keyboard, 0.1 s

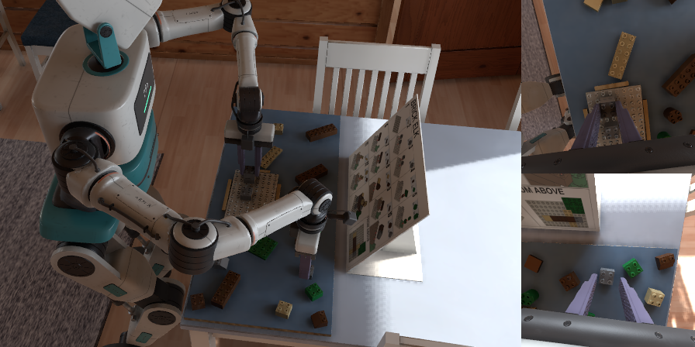R 122 1168 786, 0 100 0, -22 0 -97, 46. L -21 1166 1104, 0 100 0, 99 0 -14, 30. Base. Camera 1224, 1 73 68, 100 -1 0

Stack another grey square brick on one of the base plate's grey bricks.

L> f2 x30
